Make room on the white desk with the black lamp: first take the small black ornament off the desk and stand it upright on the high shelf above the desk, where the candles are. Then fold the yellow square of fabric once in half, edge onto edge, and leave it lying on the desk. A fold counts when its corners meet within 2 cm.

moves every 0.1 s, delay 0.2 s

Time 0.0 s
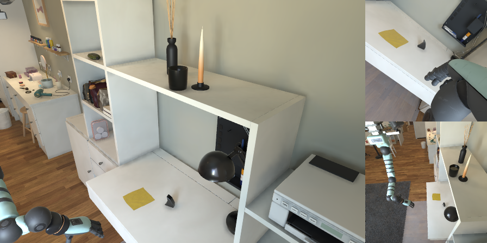C527 R406706406500600500573500568096t515488623i526605624m505606625r484606622l460602603e330638417

hold
B505498500
B517494500
B529490500
B534488500
B527492499
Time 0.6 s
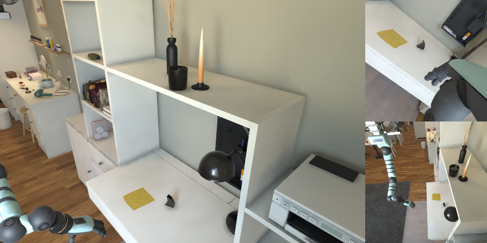C527 R412706409500600500573500568096t515488623i526605624m505606625r484606622l460602603e337638419

B513497499
hold
hold
hold
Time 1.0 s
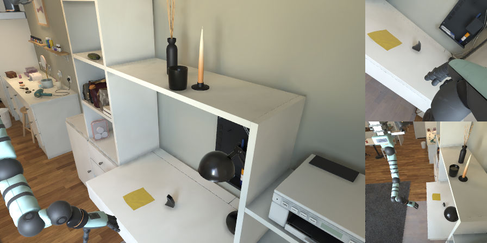C527 R419706412500600500573500568096t515488623i526605624m505606625r484606622l460602603e344638423

hold
hold
R507499511498499497500t500502501i500499501m500498500r500498500l500499501
R515498523496497495500t500505501i500495501m500495500r500495500l501496502
R522497536495495492500t500508501i499492501m500492500r501492500l501494503
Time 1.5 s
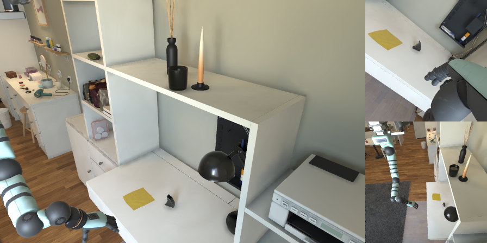C527 R419706412501600499573500568096t515488623i526605624m505606625r484606622l460602603e343639424

R527495542493495490500t500510501i499491500m500490500r501490500l502493503
R527494548492494489500t500510500i499494499m500489500r501489500l501494503
R527492548492494488500t500511500m500489500r501489500l501494502
R527491548493495488500t500505500i500496499m500495500r500495500l501494502
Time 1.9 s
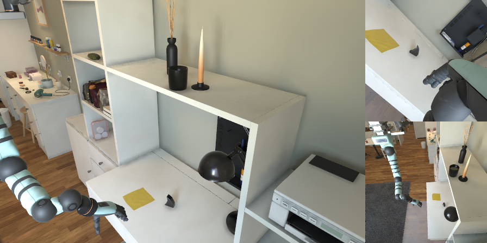C527 R430704429513599491568498573083t515498625i525594627m505597625r485596622l462595607e341644437

R525491549493495488500t500504500m500495500r500495500l502493502
R525489549492494488500t500503500i500497500m500496500
R524489549492495488500i500496500
R523487549493495488500t500503500i500499500m500499500
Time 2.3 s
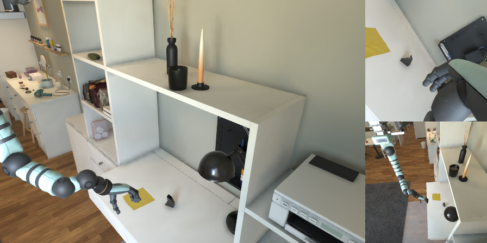C527 R444699452534592480560495580067t515506624i524589626m505587625r486587622l464587609e337647448

R521487549493495488500t500513500i500493500m500497500r500499500
R521486549492495488500t500501500i500499500m500499500
R520486550491496488500i500499500
R520485550491496488500m500501500
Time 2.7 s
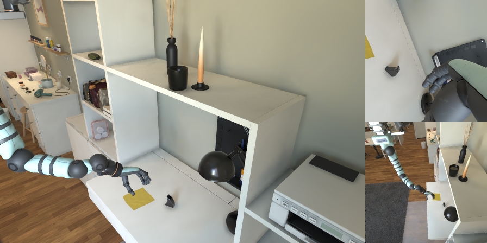C527 R454694471549583474554494584056t515513625i524584626m505585625r486586622l464586610e336648456

R518485550492496488500
R517484549492496488500
R516484547491497489500
R513488537492498491500
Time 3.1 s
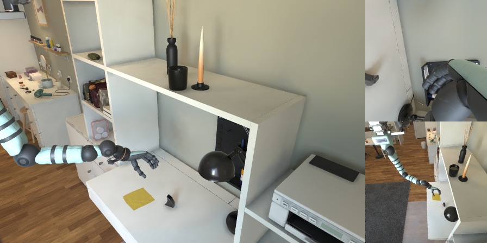C527 R463687493564569468548497588061t515509624i524585626m505585625r486586622l464586610e340646465

R509492525495499493500
R504496512
hold
hold
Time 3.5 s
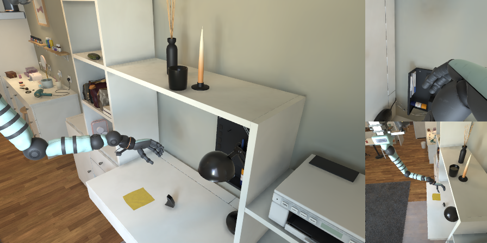C527 R468681508573558463545500589061t515509624i524585626m505585625r486586622l464586610e344644471

hold
hold
R500501500
R500504500e500504500
R500509500e500510500
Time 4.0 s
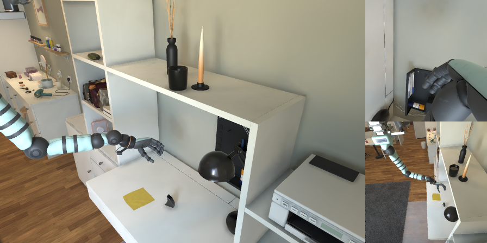C527 R468681508573558463545500589061t515509624i524585626m505585625r486586622l464586610e344644471

R500514500499500500500e500515500
R500518500e500519500
R500522500e500521500
R500525500e500521500
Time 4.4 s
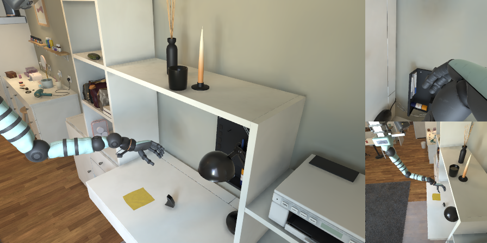C527 R468689508573557463545500589061t515509624i524585626m505585625r486586622l464586610e344650471

R500525500e500520500
R500522500e500520500
R500520500e500520500
R500519500e500520500
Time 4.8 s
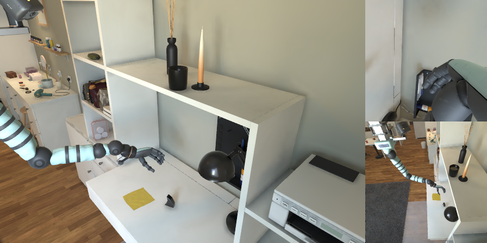C527 R468698508573557463545500589061t515509624i524585626m505585625r486586622l464586610e344659471

R500520500e500520500
R500519500e500520500
R500520500e500520500
R500519500e500520500
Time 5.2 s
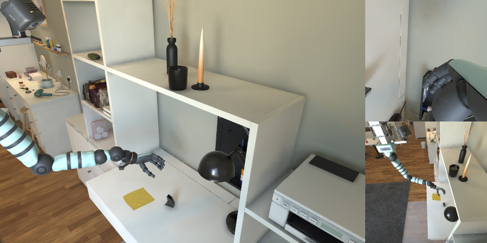C527 R468707508573557463545500589061t515509624i524585626m505585625r486586622l464586610e344668471

R500520500e500520500
R500520500e500520500
R500520500e500520500
R500520500e500520500
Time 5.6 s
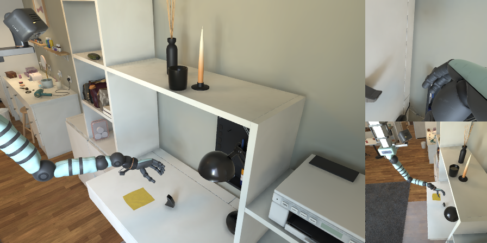C527 R468716508573557463545500589061t515509624i524585626m505585625r486586622l464586610e344677471

R500519500e500520500
R500519500e500520500
R500521500e500520500
R500520500e500520500
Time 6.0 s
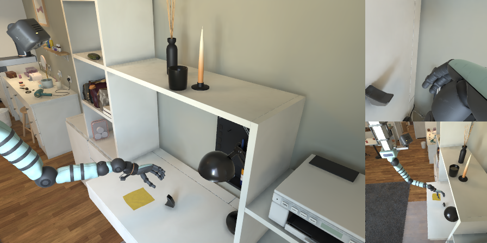C527 R468725508573557463545500589061t515509624i524585626m505585625r486586622l464586610e344686471

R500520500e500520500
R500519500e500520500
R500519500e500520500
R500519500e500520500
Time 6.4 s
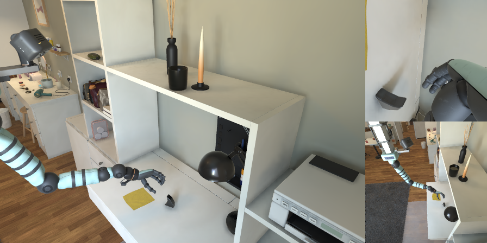C527 R468734508573557463545500589061t515509624i524585626m505585625r486586622l464586610e344695471

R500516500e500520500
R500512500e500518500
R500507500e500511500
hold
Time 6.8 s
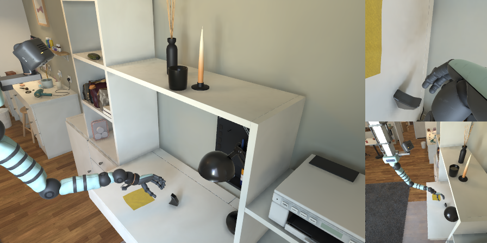C527 R468741508573557463545500589061t515509624i524585626m505585625r486586622l464586610e344704471

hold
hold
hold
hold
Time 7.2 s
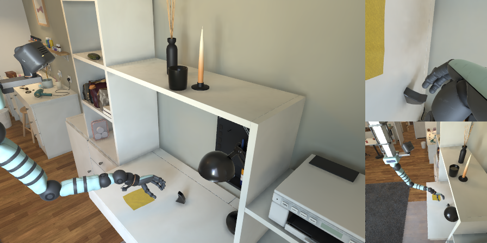C527 R468741508573557463545500589061t515509624i524585626m505585625r486586622l464586610e344705471

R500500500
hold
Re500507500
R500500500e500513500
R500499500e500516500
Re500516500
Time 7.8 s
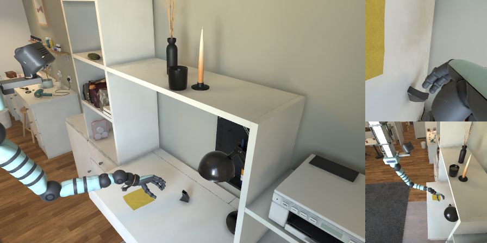C527 R468742508573557463545500589061t515509624i524585626m505585625r486586622l464586610e344707471

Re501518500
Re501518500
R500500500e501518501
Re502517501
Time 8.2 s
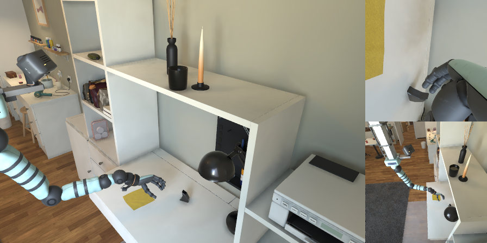C527 R468741508573557463545500589061t515509624i524585626m505585625r486586622l464586610e344715471

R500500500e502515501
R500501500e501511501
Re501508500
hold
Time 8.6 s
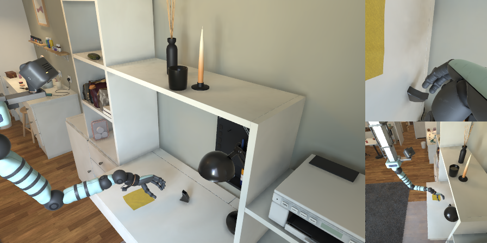C527 R468741508573557463545500589061t515509624i524585626m505585625r486586622l464586610e345722472

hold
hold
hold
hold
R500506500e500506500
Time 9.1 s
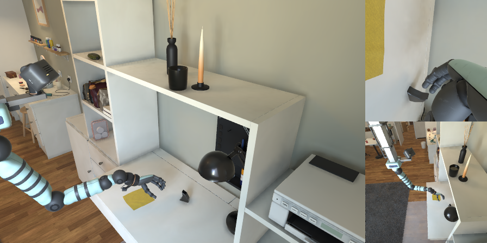C527 R468741508573557463545500589061t515509624i524585626m505585625r486586622l464586610e345723472

R500514500e500514500
R500520500e500520500
R500521500e500521500
R500517500e500519500
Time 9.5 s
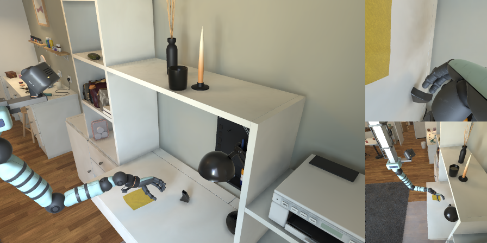C527 R468748508573557463545500589061t515509624i524585626m505585625r486586622l464586610e345728472

R500510500e500512500
hold
hold
hold
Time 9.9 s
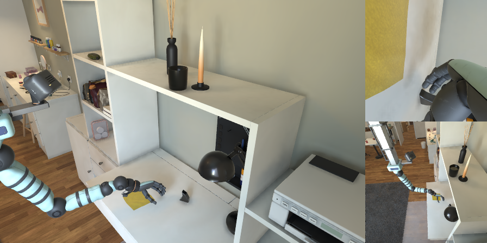C527 R468752508573557463545500589061t515509624i524585626m505585625r486586622l464586610e345733472

hold
hold
R511501507500498500500t500502500i500497500m500497500r500497500l501497500
R522500514501496500500t500507500m500498500
R531498518501495500500t500501500i500499500m500499500r500499500l500500499
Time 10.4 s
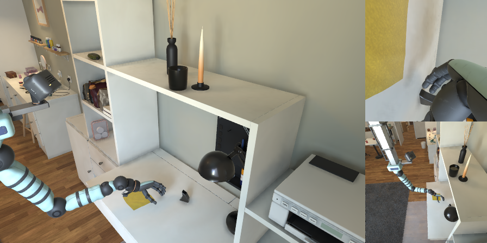C527 R470752509573557464544500590061t515509624i524585626m505585625r486585622l464585610e347732473

R534500520500495500500t500503500i500499500m500499500r500499500l500499500
R535501518500495500500t500498500
R535500514500495500500t500499500l500499500
R533502505500496500500
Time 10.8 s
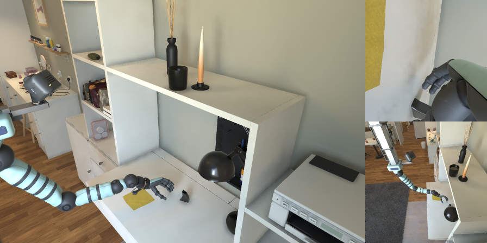C527 R485752517576557469537500593055t515512624i524583626m505583625r486583622l464583609e361724477

R530503497
R528504491
R527504490
R525503491
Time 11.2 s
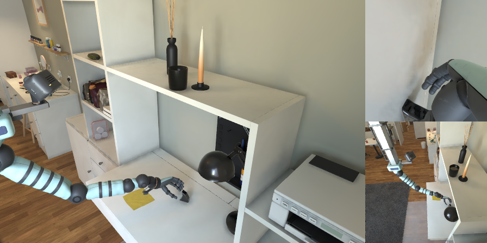C527 R498753517577557472534500594056t515511624i524582626m505582625r486583622l464583609e374713478

R521502493
R512502496
hold
hold
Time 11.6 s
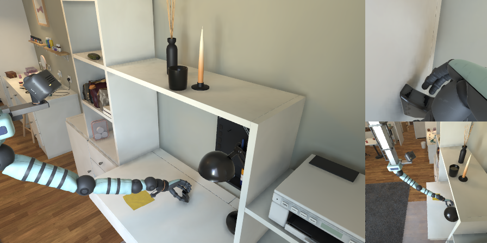C527 R508754514577557472534500594056t515511624i524582626m505582625r486583622l464583609e385701478

R499500500
Rt500501500i500499500m500498500r500498500l501498500
Rt500505500i500495500m500495500r500495500l501494500
Rm500495500
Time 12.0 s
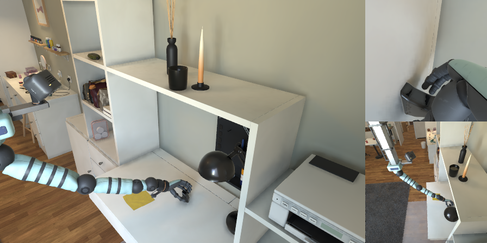C527 R507754514577557472534500594055t515512624i524582626m505582625r486582622l465582609e385701478

Rt500505500i500495500m500495500r500495500l501495500
Rt500504500i499494500m500495500r500495500l501495500
Rt500504500i499494500m500495500r500495500l501495500
Rt500504500i499494500m500495500r500495500l501495500
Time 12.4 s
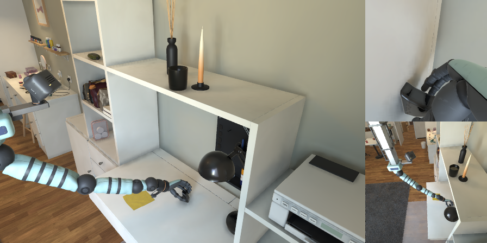C527 R507754514577557472534500594042t515518624i523575626m505575625r487575622l466574609e385701478

Rt500504500i499494500m500495500r500495500l501495500
Rt500504500i499494500m500495500r500495500l501495500
Rt500504500i499494500m500495500r500495500l501495500
Rt500505500i499493500m500495500r500495500l501495500
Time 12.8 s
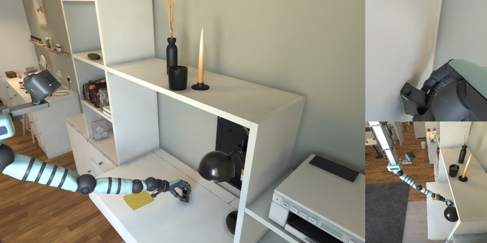C527 R507754514577557472534500594032t515521625i522568626m505570625r487570622l467569609e385701478

Rt499500500i499493500m500495500r500495500l501495500
Rt500499500i500498500m500495500r500495500l501495500
Ri500499499m500495500r500495500l501496500
Rm500495500r500495500l501495500
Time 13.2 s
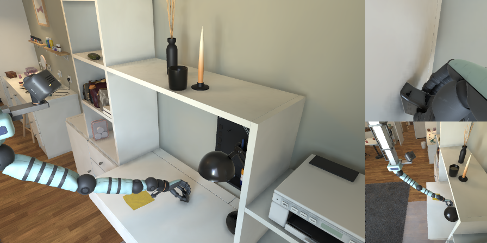C527 R507754514577557472534500594026t515522625i522563626m505563625r488564622l469563609e384701478

Rt500504499i500496499m500499499r501494500l501495500
Rt501515497i499491498m500498498r500494500
Rt502525493i499487496m500495497
Rt503531490i499484494m500492497
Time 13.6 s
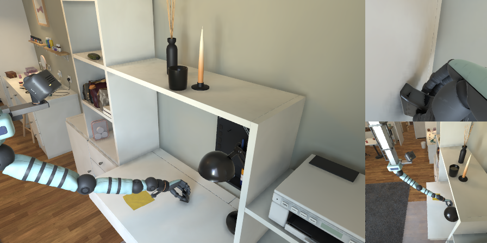C527 R507754514577557472534500594025t515522624i522561626m505562625r488557622l470557609e385701478

hold
Ri499483494m500491497l500499500
Rm500490496
Rt504528491
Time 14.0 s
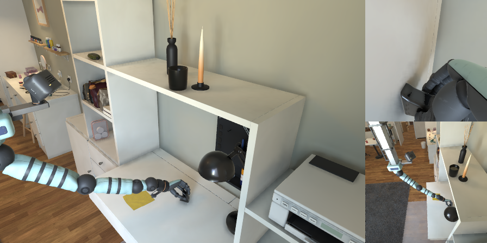C527 R507754514577557472534500594022t514525624i522562626m505563626r489555622l470556609e385701478

hold
R500497500e500497500
R500491500e500491500
R500484500e500485500
R501479500e500480500
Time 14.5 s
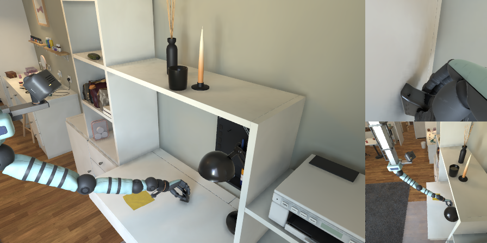C527 R507753514577557472534500594022t514525624i522562626m505563626r489555622l470556609e384699478

R500475500e499481499
R500473500e498482499
R500476500e499481499
R500479500t505528491i498481493e500480500
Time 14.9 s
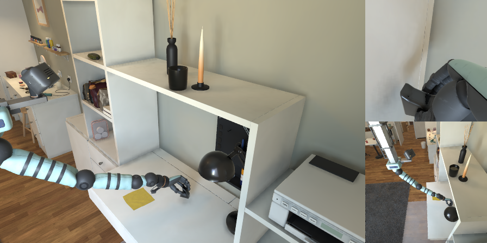C527 R507743514577557472534500594022t514525624i522562626m505563626r489555622l470556609e384691478

R500480500e500479500
R500480500e500479500
R500479500e500479500
R500478500e500479500
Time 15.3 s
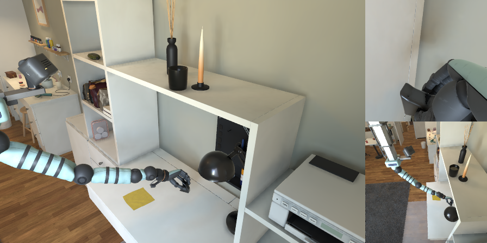C527 R507734514577557472534500594022t515525624i522562626m505562626r489555622l470556609e384682478

R500479500e500478500
R500480501e501478500
R500479501e500479500
R500479500e500479500
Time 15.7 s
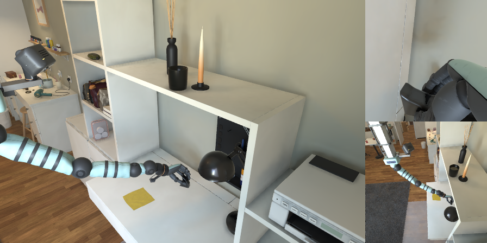C527 R507724514577557472534500594022t515525624i522562626m505562626r489555622l470556609e384672478

R500480500e501478500
R500483500e502477500
R500488500e502480500
hold
